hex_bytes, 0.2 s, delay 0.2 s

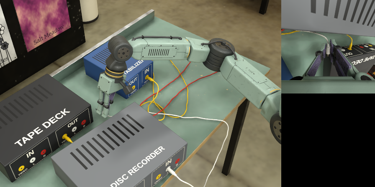R -138 949 886, -26 93 -25, -58 -36 -73, 11. Base. Camera 1038, -1 70 72, 100 1 0

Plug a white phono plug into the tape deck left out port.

7FA92A9117FE806817FFF800800800
